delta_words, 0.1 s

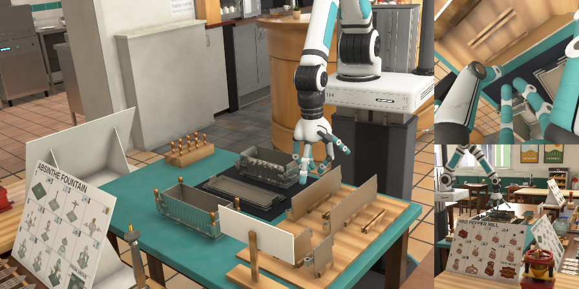R 223 540 1136, 3 100 -3, -72 4 69, 20, tips 0 -18 147, 112 -36 130, 11 15 147, -11 15 146, -113 -36 129. Base. Camera 1497, -3 37 93, 100 9 0

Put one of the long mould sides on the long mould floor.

R right 5 near 13 tipnear 1 tipright 1 open 1t500500499i500500500m500499500r500500500l500500500 B500500500
